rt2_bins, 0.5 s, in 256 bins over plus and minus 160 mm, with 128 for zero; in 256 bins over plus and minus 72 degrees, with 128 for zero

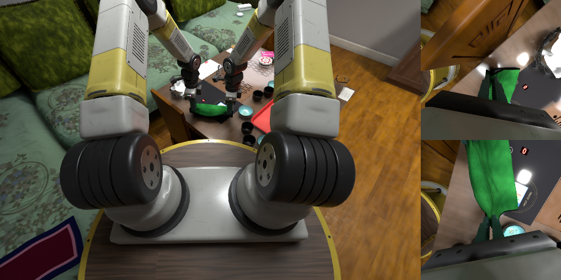R 613 -107 692, 0 1 -100, 99 -15 0, 9. L 639 75 692, 0 0 -100, 99 -16 0, 9. Camera -62 -1 1391, 58 -1 -82, -1 -100 0

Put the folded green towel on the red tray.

0 132 121 155 128 128 132 238 127 121 155 128 128 132 237
